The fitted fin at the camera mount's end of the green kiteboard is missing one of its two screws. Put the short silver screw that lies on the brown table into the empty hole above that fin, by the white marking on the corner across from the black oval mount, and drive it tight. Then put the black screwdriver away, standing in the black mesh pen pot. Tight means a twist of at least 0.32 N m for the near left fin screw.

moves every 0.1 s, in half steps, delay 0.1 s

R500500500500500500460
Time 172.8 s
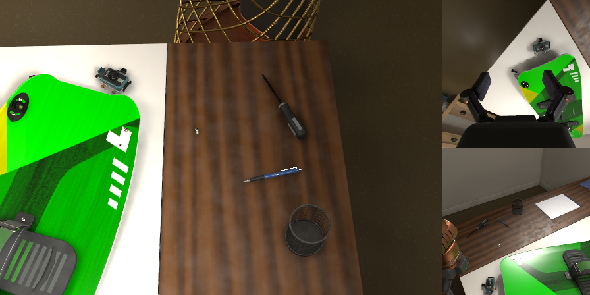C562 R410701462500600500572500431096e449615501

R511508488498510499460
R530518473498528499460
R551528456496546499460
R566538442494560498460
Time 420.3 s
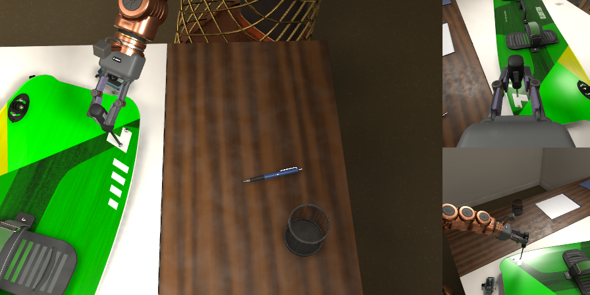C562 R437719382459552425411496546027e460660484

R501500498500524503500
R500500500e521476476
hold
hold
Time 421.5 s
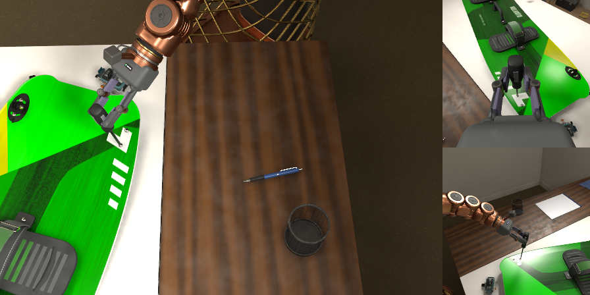C562 R438719382437551441429493570027e476658473

R501500498501538506500
R500500500501538506500
R500500500501538506500
R503500500501532506500
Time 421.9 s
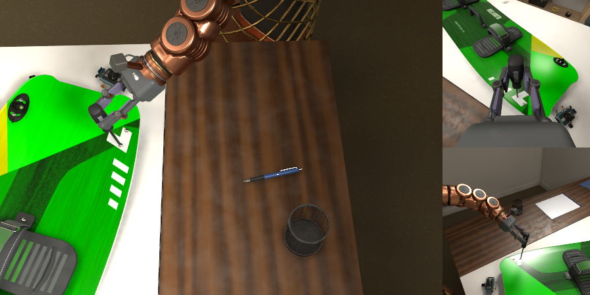C562 R437719381423549460450490586027e492662462

R504500501
hold
hold
hold
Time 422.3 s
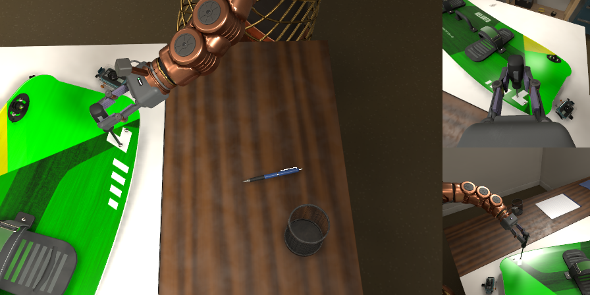C562 R438719381418547469459488590027e501667455

hold
R498492499
R498486499500500497500
R497488500501486496500e473482530
R498492503499472494500
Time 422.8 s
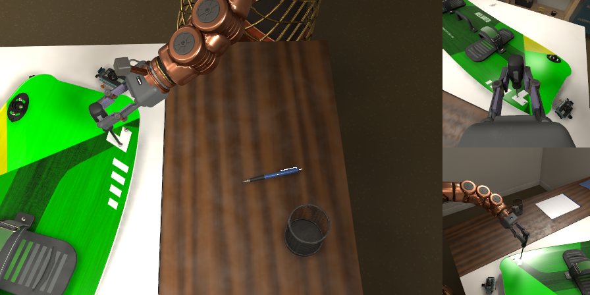C562 R438718381418548468458489590027e501666455

R498498503498464493500
R498500499498460493500
R497498500498458493500
R497498500498458493500
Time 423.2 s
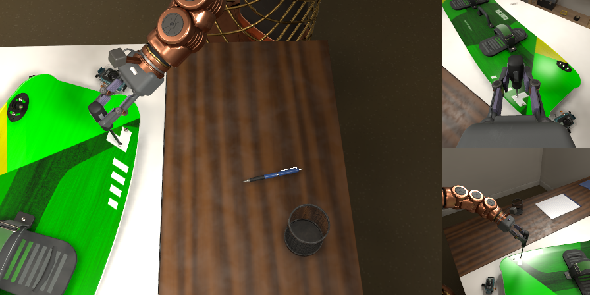C562 R438718382430550448436491577027e487661467

R497496500498458493500
R496496499498460493500
R496498502499460492500
R496500502499458492500
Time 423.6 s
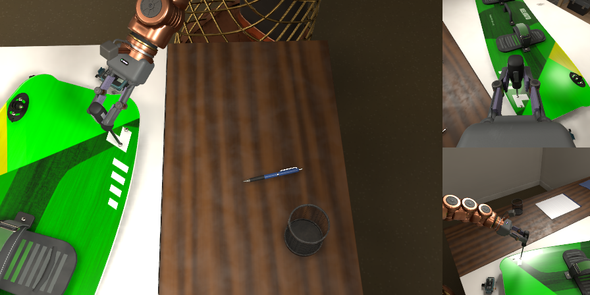C562 R438717382450552431417495556027e470659479

R496498502498456493500
R496498502496458495500
R497496500496458495500
R494498501498458493500
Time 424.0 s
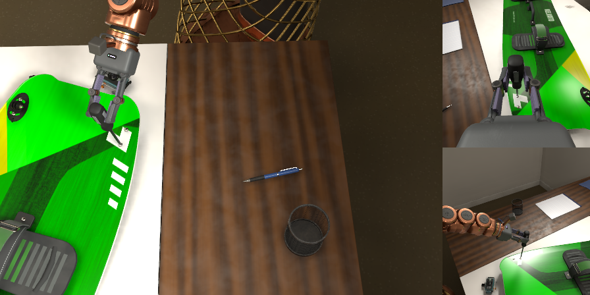C562 R437717382473552419405498530027e457658486

R494500501498458493500
R496502502498456493500e456484492
R498502503499456492500
R494504505499458492500
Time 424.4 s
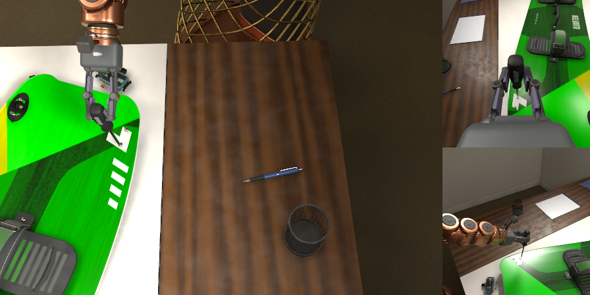C562 R437717381500552415400502501027e450651485

R496498502496458492500
R496500502496458495500
R494502501496458495500
R497502500496458492500
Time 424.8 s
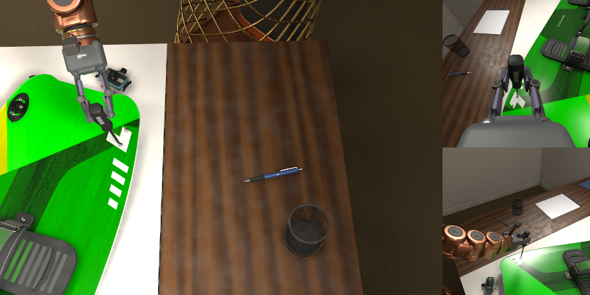C562 R436717382527551418404506473027e441654482

R496508502496470495500
R499508504
R500508503
hold
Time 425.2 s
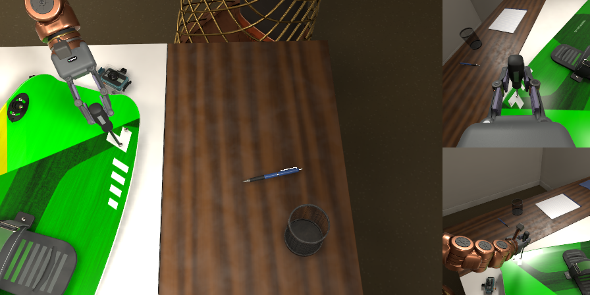C562 R436718382541549423410508457027e434661478

hold
hold
R505504504
R506504505
hold
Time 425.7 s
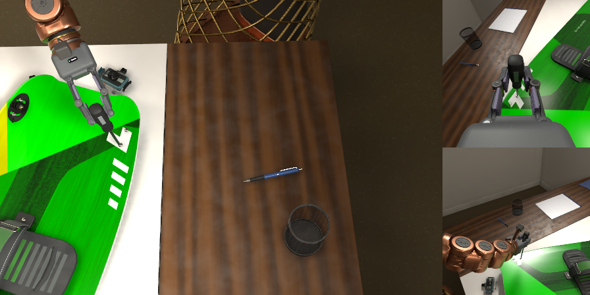C562 R436719382541549423410508457027e434661478

R500502500
hold
R500502500
R500502500501500498500
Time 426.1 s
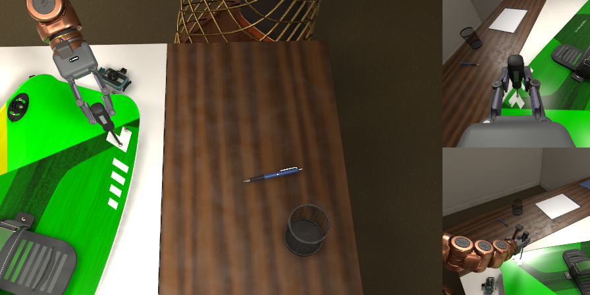C562 R436719382541549423410508457027e434661478

hold
hold
R500502500502514501500
R501504498503530502500
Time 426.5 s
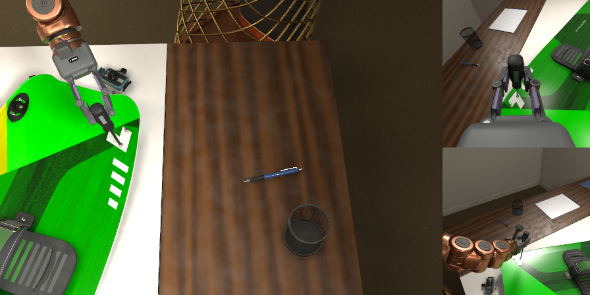C562 R436719382541549423410508457027e434661478

R503502500502538504500
R503502500504536505500
R503500500503536502500
R502502501503538502500
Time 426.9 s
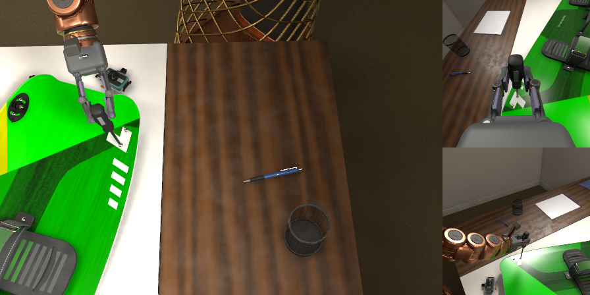C562 R436719382521550416402505479027e441655483

R502498501502538504500
R503502500505536504500
R503500500504524501500
hold
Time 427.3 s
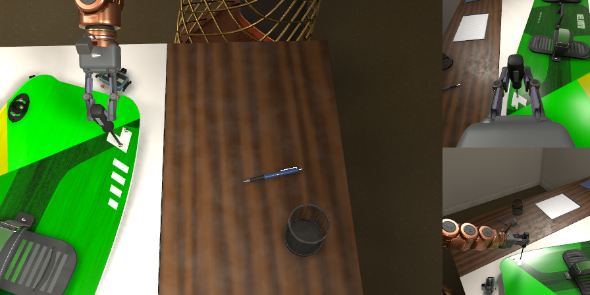C562 R437719382497552414400502505027e448654486

hold
hold
hold
R501502498502514501500
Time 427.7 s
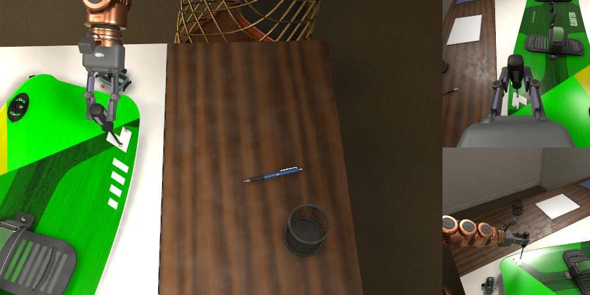C562 R437719382493552415400502509027e449654487

R501502498503528502500
R503504500502536504500
R502504501502538504500
R503506500502540504500
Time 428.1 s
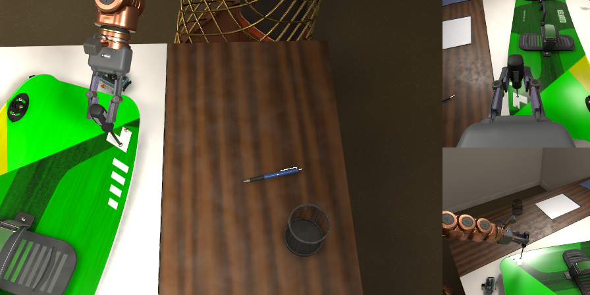C562 R437719382479552417403500524027e453657487

R503504500503538502500
R500500500502524501500
R500498500500510500500
Re508476486
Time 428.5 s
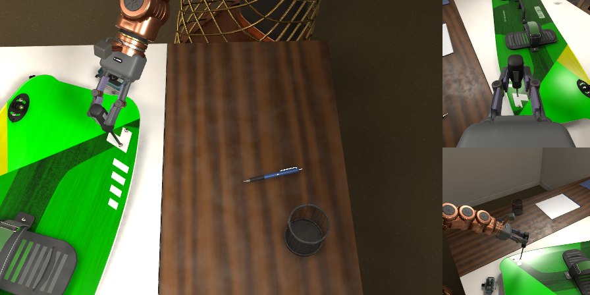C562 R437719382460552425411496545027e461661484

hold
hold
hold
hold
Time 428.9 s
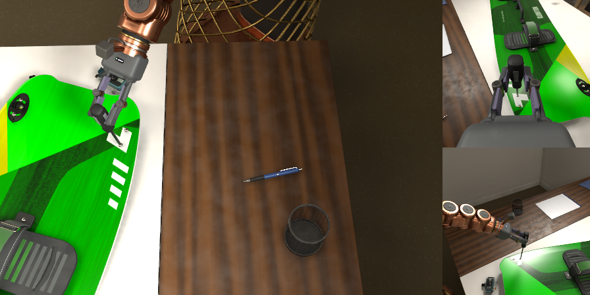C562 R438719382459552425411496546027e463658482

R500502500
R500502500498508499500
R498502499500522500500
R500502497500532503500
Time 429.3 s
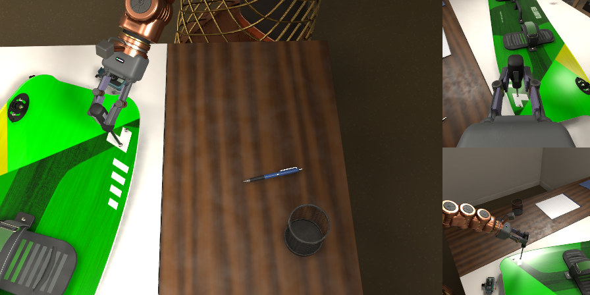C562 R438719382456552427413496550027e463658482

R501502498500536503500
R501502498499538504500
R501502498501540506500
R501498498500532503500
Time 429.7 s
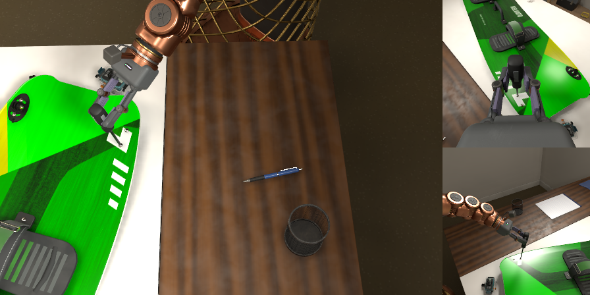C562 R438719382438551441428493569027e475659474

R502500501499518502500
hold
hold
hold
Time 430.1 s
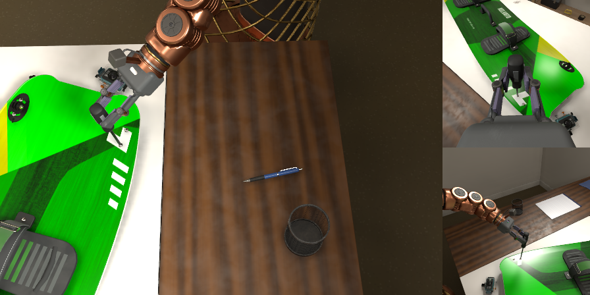C562 R438719382430550448437492577027e484660468

R498500499502516501500
R498500499500530503500
R501500498504536505500
R501500498502534504500
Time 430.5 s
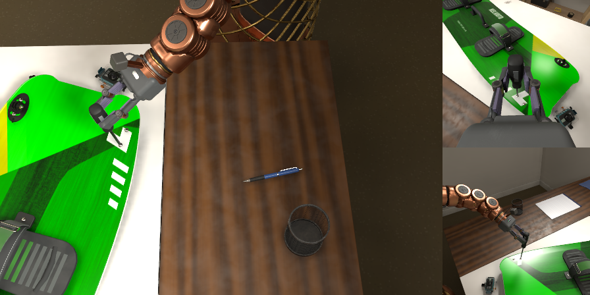C562 R438719382424549458447490584027e491662463

R503502500500524503500
R504502501
hold
hold
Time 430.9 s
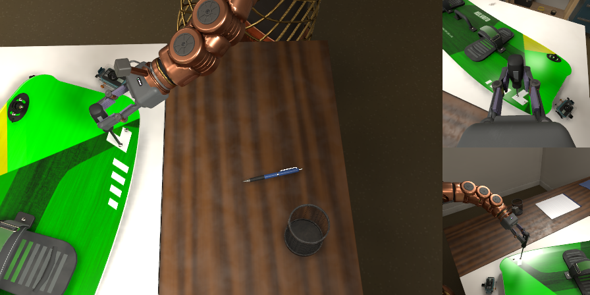C562 R438719381418548469460489591027e502667455

hold
R500496500
R498488499500498497500
R497488500500486497500
R498492503498472496500e440474550
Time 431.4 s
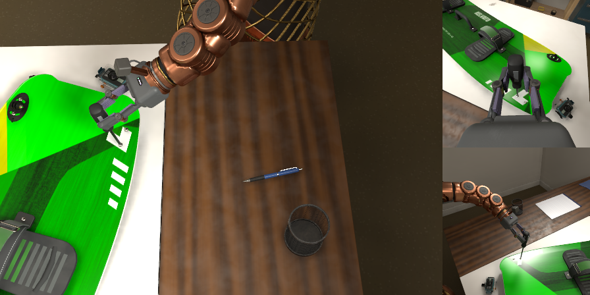C562 R438718381418548469459489590027e502666455

R496500505498464493500
R499500502498460493500
R496498502498460493500
R498496499499460492500
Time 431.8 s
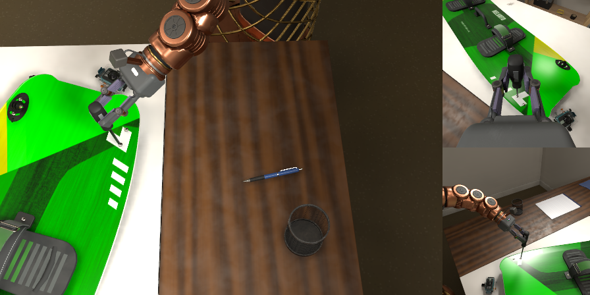C562 R438718382428550451440491579027e487661467

R497498500499460492500
R494496501498460493500
R496498502498458493500
R496500502498458493500
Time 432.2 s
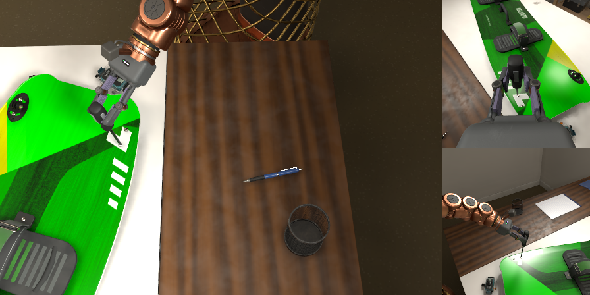C562 R438717382447552433420495560027e470659478

R495498504498458493500
R496498502498458493500
R494498501498458493500
R494496501496458495500
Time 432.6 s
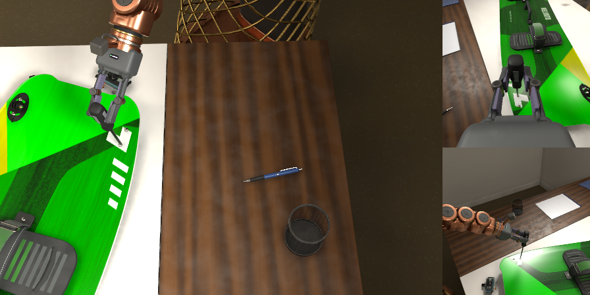C562 R438717382470553421406499535027e457658486

R493500502496458495500
R493502502498456493500e462482491
R498502503499456492500
R495504504499458492500
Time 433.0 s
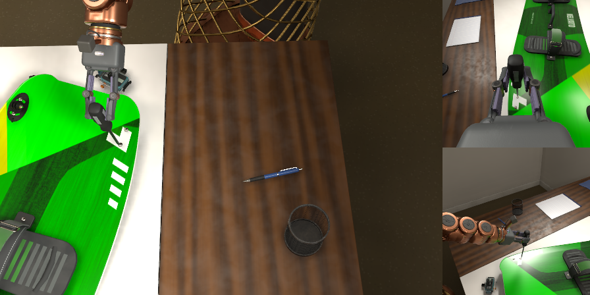C562 R437717381496552415400502506027e450651485

R494498501496458492500
R494500501496458495500
R496500502496458495500
R497498500495458494500
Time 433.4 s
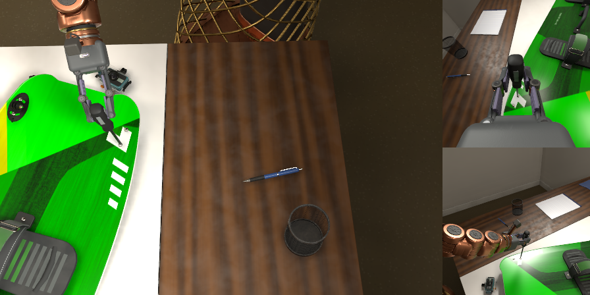C562 R436718382523552417403507477027e441654482

R494502501496470495500
hold
R499500502498496499500
hold
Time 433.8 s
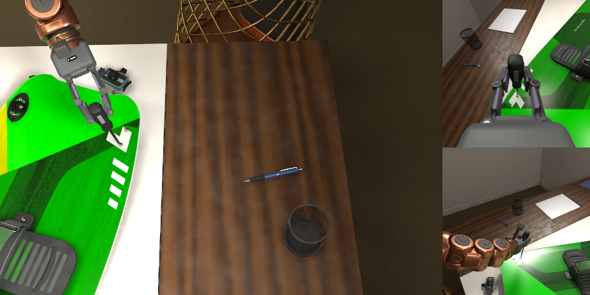C562 R436717382541549423410509458027e435660478

R500500500
hold
R499502502
hold
R500506503
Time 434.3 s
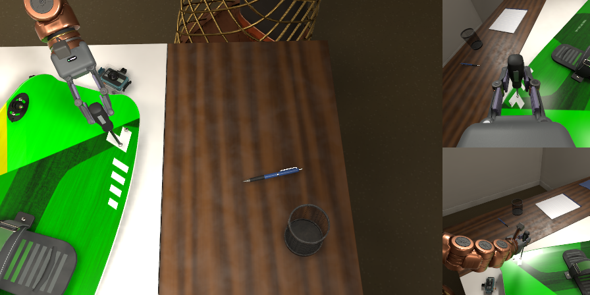C562 R436718382542549423410509457027e434661478

R500508503
hold
hold
hold
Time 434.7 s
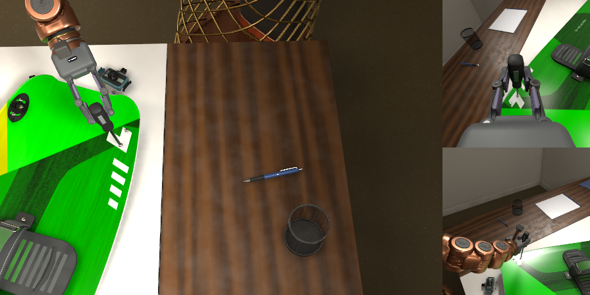C562 R436719382542549423410509457027e434661478

hold
R499504504
hold
hold
hold
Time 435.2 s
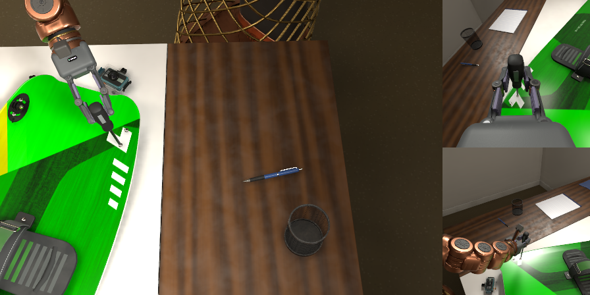C562 R436719383542548423410509457027e434661479

R500504500
hold
hold
hold
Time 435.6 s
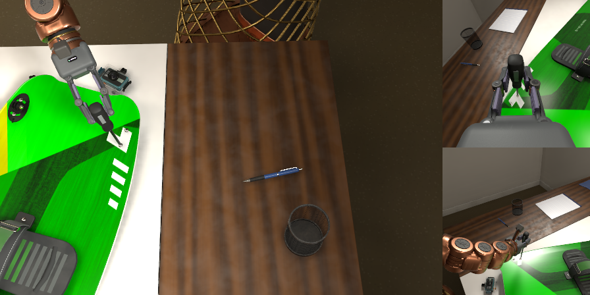C562 R436719383542548423410509457027e434661479

R502502504
R501502506
hold
R500504500
